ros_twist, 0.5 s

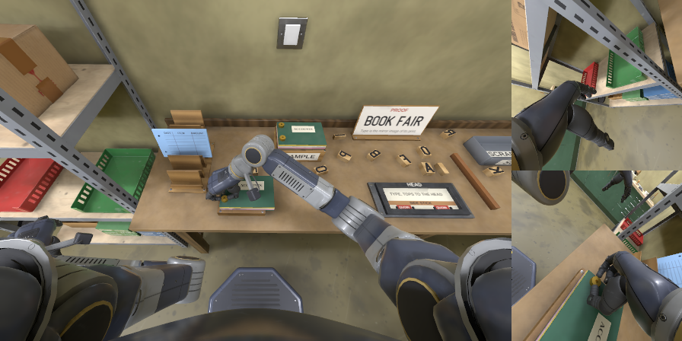R 376 104 56, 0 0 -100, -16 99 0, 9, tips 19 31 106, 18 63 109, 6 45 69, -10 42 62, -22 40 56. L 227 544 85, -7 34 -94, -85 -51 -13, 96, tips 15 12 123, 21 -106 124, 4 -106 125, -13 -107 122, -28 -104 102. Base. Head 0 56. Camera 104 1 628, 56 0 -83, 0 -100 0

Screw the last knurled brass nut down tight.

right_twist: {linear: {x: 0.000, y: 0.000, z: 0.000}, angular: {x: 0.00, y: 0.00, z: 0.00}}
right_gripper: {position: 0.008}
right_thumb: {thumb_x: -0.029, thumb_y: 0.004, thumb_z: 0.000}
right_index: {index_x: 0.025, index_y: -0.006, index_z: 0.000}
right_middle: {middle_x: 0.000, middle_y: 0.000, middle_z: 0.000}
right_ring: {ring_x: 0.000, ring_y: 0.000, ring_z: 0.000}
right_little: {little_x: 0.000, little_y: 0.000, little_z: 0.000}
left_twist: {linear: {x: 0.000, y: 0.000, z: 0.000}, angular: {x: 0.00, y: 0.00, z: 0.00}}
left_gripper: {position: 0.096}
left_thumb: {thumb_x: 0.000, thumb_y: 0.000, thumb_z: 0.000}
left_index: {index_x: 0.000, index_y: 0.000, index_z: 0.000}
left_middle: {middle_x: 0.000, middle_y: 0.000, middle_z: 0.000}
left_ring: {ring_x: 0.000, ring_y: 0.000, ring_z: 0.000}
left_little: {little_x: 0.000, little_y: 0.000, little_z: 0.000}
cmd_vel: {linear: {x: 0.000, y: 0.000}, angular: {z: 0.000}}
head: {pan: 0.00, tilt: 0.00}
